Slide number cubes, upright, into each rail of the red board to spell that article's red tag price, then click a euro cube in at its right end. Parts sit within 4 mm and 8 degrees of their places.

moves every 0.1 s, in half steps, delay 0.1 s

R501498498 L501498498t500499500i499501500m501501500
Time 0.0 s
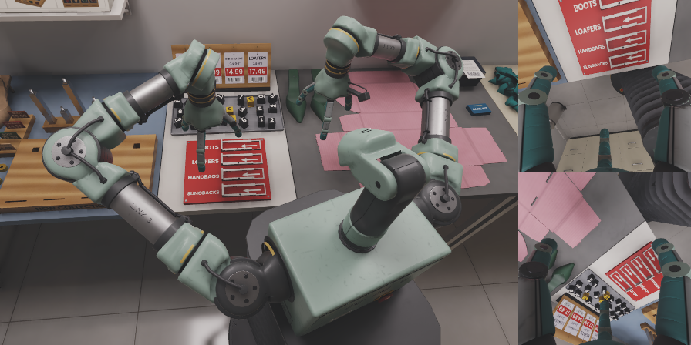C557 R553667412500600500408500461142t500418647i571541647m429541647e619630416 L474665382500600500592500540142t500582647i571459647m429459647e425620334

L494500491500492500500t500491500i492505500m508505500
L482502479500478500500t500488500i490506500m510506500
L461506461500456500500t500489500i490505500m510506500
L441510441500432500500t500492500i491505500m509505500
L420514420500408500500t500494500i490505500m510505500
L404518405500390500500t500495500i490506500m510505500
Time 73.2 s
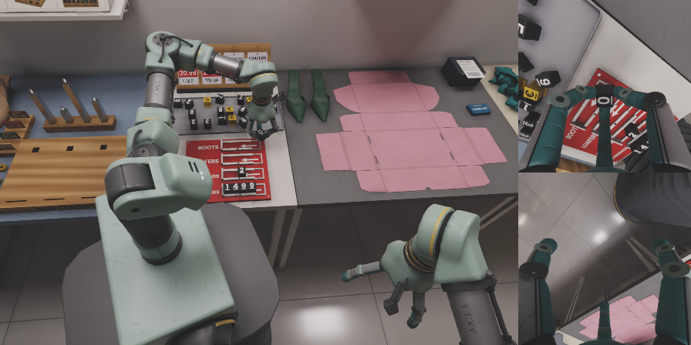C557 R572667294500600500461500592142t500418647i571541647m429541647e576630228 L509712430502600501590499457025t500522646i518489647m484491646e440642440

L491498354498572499500
L493498381498560499500
L492498412498544499500
L495498445498528499500t500494498i493506497m504502498
L496498469t500495498i495505497m503501498
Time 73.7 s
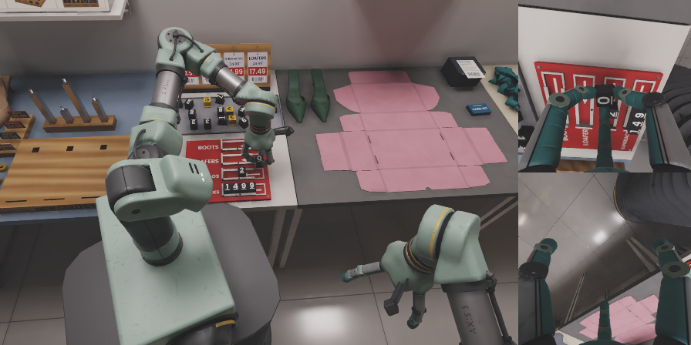C557 R572667294500600500461500592142t500418647i571541647m429541647e576630228 L508712403502600501562499422025t500522647i518489647m484491646e449638440

hold
L499498494500502500500
Lm503502499
hold
hold
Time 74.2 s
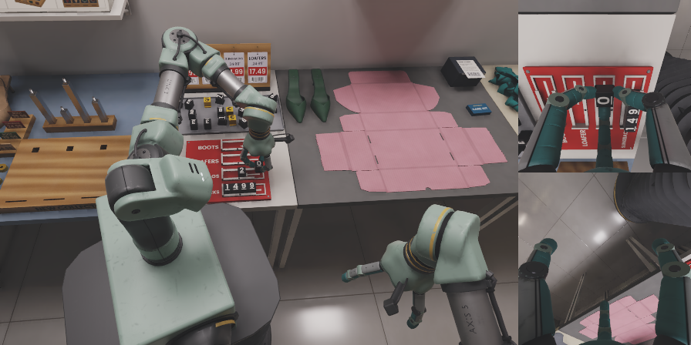C557 R572667294500600500461500592142t500418647i571541647m429541647e576630228 L508712400503600500557499418026t500522647i518489646m484490645e451638440

hold
hold
L498498499
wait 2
L499514502
L499528502497502501500
L499538502
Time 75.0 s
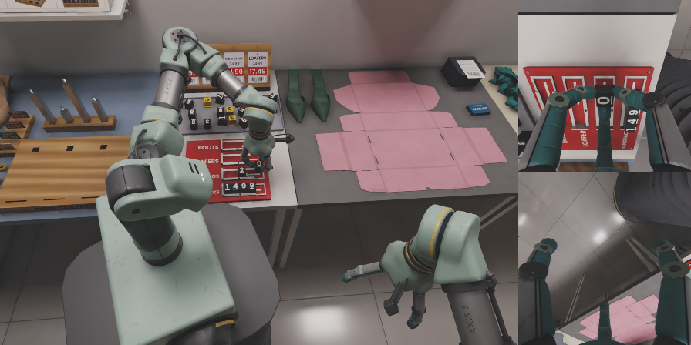C557 R572667294500600500461500592142t500418647i571541647m429541647e576630228 L508713400502600500557499418026t500522647i518489646m484490646e451638440

L498538499
L497526498500500500500
L497516498
L497510498
L497510498
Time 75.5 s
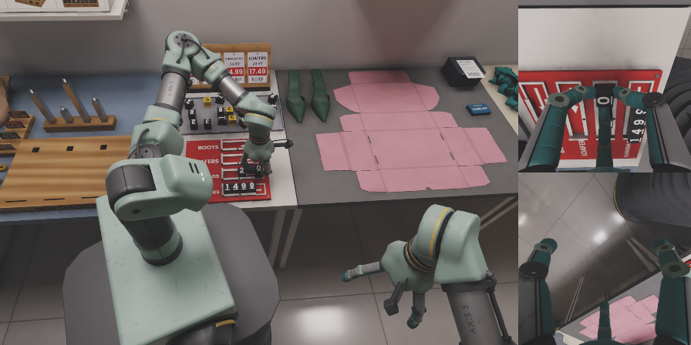C557 R572667294500600500461500592142t500418647i571541647m429541647e576630228 L508719400502600499557498418026t500522647i518489646m484490646e452641440

L498508499
L498506499
Li495505498m503501499
Li494505498m504501499
Lt500494497i493506497
Lt500493497m505502498
Lt500495498i494505497m504502498
Lt500498499i498502499m501501499
Lt500501500i501500500m499500500
Lt500502500i502499500m498499500
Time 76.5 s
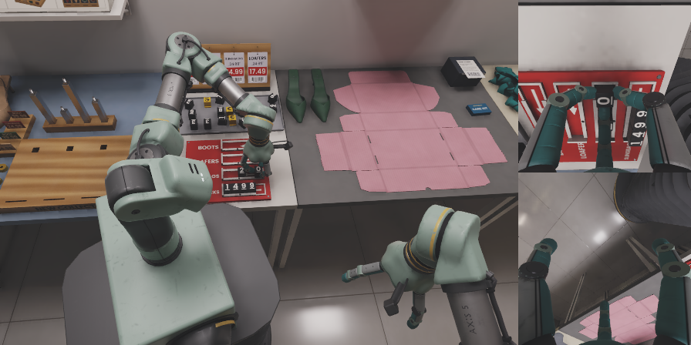C557 R572667294500600500461500592142t500418647i571541647m429541647e576630228 L508721400502600499557498418026t500522646i518489646m484490646e452642441

Lt500504500i503498500m497498500
Lt500503500
Li502499500
Lt500499500
L498494499t500499500
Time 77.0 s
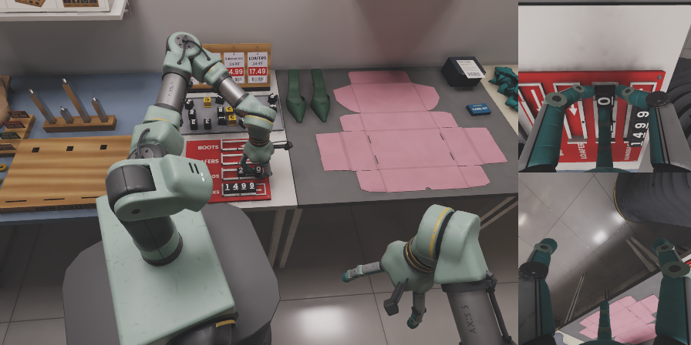C557 R572667294500600500461500592142t500418647i571541647m429541647e576630228 L508721400502600499557498418033t500526646i521487646m481489646e452642441

L498480499i501500500m498499500
L498466499500502500500
L499464497500512500500m498499501
L499474497500528504500m498499501
L501486498500554507500e525476495
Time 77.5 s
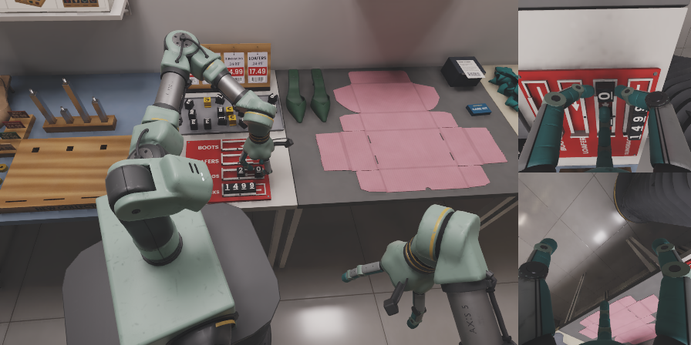C557 R572667294500600500461500592142t500418647i571541647m429541647e576630228 L508717400502600499554498416035t500525646i522487647m479487646e451641440

L501492498500576512500t500501500
L501494498499598513500
L501494498496610514500e538482493
L501494498493610515500
L501494498491600513500
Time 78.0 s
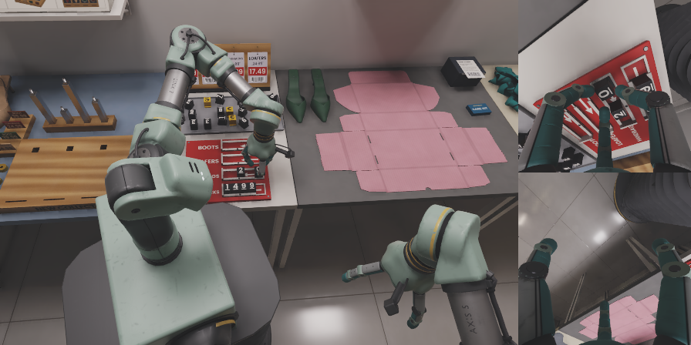C557 R572667294500600500461500592142t500418647i571541647m429541647e576630228 L508716400494600499503499400036t500526646i522487647m478487647e456636439

L501494498492580512500
L501498498493556507500
L499518497495534504500
L497536498
L483538496
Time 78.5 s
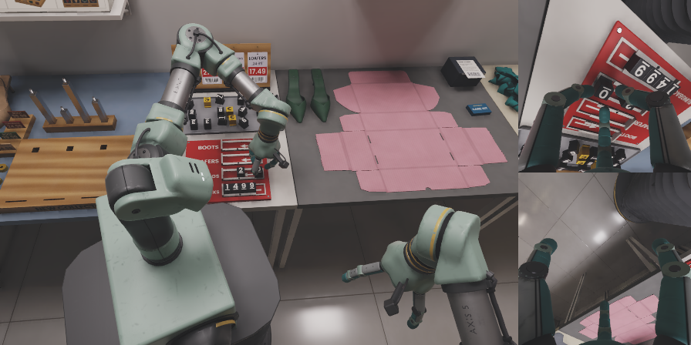C557 R572667294500600500461500592142t500418647i571541647m429541647e576630228 L508717400487599499459493409036t500526646i522487647m478487647e461634438

L467526496e480530509
L447510494e455534511
L429502492502500501500
L424500492
L432498492
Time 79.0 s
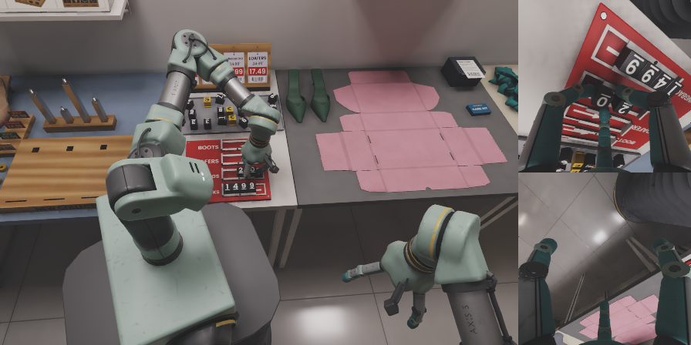C557 R572667294500600500461500592142t500418647i571541647m429541647e576630228 L502721400487599499458493410036t500526646i522487647m478487647e456640440

L454498494
hold
L489498498
hold
hold
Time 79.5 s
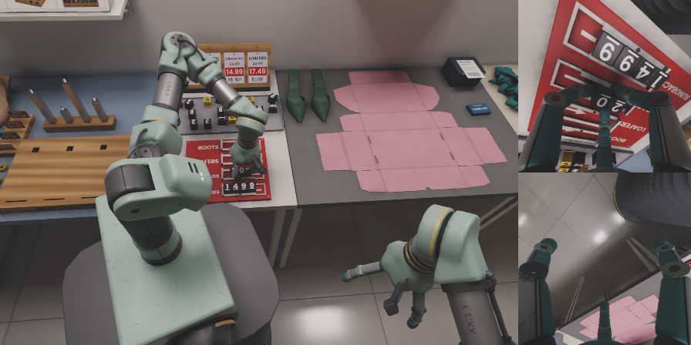C557 R572667294500600500461500592142t500418647i571541647m429541647e576630228 L493721399486599499458493410036t500526646i522487647m478487647e449642441

hold
L503488499
L506476499
L507462500
L503452502
L491460513500496500500
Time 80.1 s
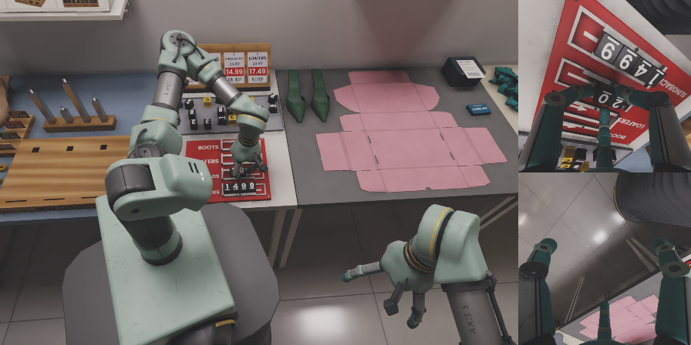C557 R572667294500600500461500592142t500418647i571541647m429541647e576630228 L494718399486599499458493410036t500526646i522487647m478487647e449641441

L478472531501494498500
L455488559502488497500e400534500
L435496587503482495500
L416500612503478492500
L403500628503474492500
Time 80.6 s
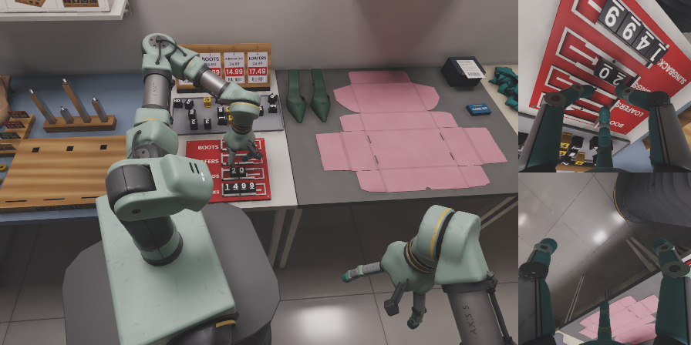C557 R572667294500600500461500592142t500418647i571541647m429541647e576630228 L488714408488599499464495407036t500526646i522487647m478487647e436643440

L396500635503474492500
L393500641504472493500
L393502641504472493500
L392502642504472493500e404548443
L392502642504472493500e424522451
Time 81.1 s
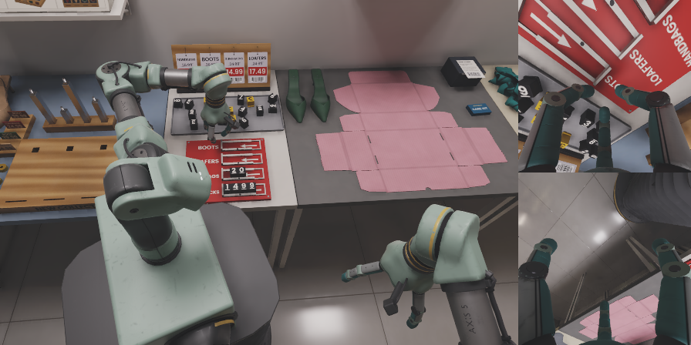C557 R572667294500600500461500592142t500418647i571541647m429541647e576630228 L471715432494600498479497402036t500526646i522487647m478487647e405659430

L392500642504474493500e438498460
L400500630503476495500e456482472
L412498615503478495500e474472485
L434498588504482498500e485482490
L453496562504488498500e493490496
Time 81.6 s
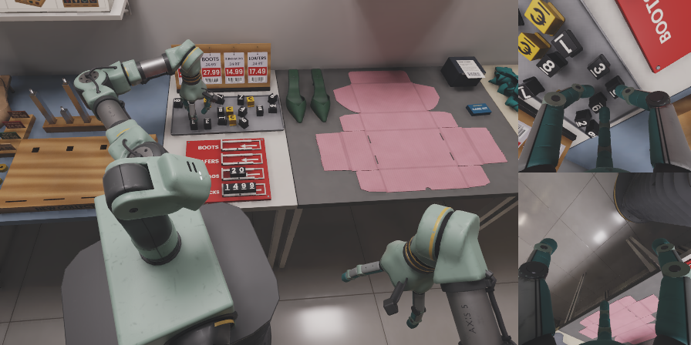C557 R572667294500600500461500592142t500418647i571541647m429541647e576630228 L450716459499600498497498400036t500526646i522487647m478487647e392661422

L475496536e498496499
hold
L495498504
hold
hold
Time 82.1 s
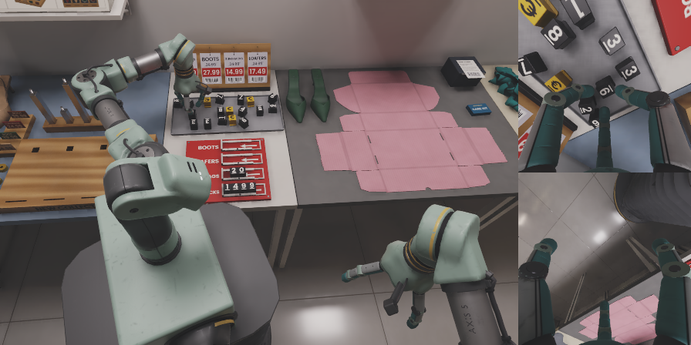C557 R572667294500600500461500592142t500418647i571541647m429541647e576630228 L446716466500600500501500400036t500526646i522487647m478487647e391659422

hold
L498514499500498500500
L498530499501496498500
L498538499
L498534499
L499520497
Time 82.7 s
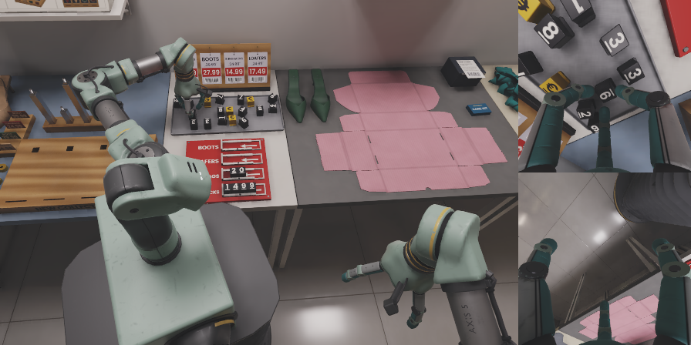C557 R572667294500600500461500592142t500418647i571541647m429541647e576630228 L446719466500600500502500400036t500526646i522487647m478487647e391660422

hold
L498502496
hold
hold
hold
Lt500497500i497502500m504502500
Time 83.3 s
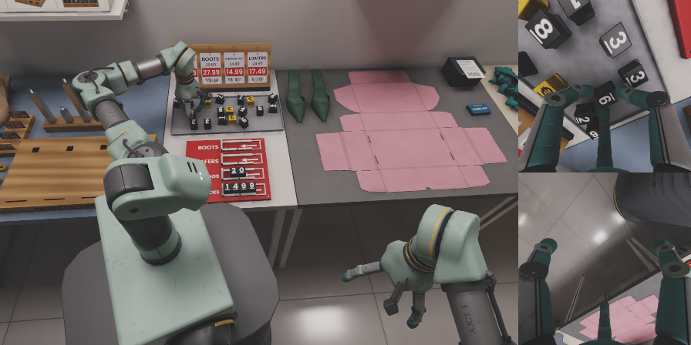C557 R572667294500600500461500592142t500418647i571541647m429541647e576630228 L445723466500600500503500400036t500526646i522487647m478487647e391661421

Lt500496500i496503500m504503500
Lm504503500
Lt500496500i496503500m504503500
Lt500499500i498501499m502501499
Lt500496498i494504497m507503497
L499492497t500494497i491505495m509505495
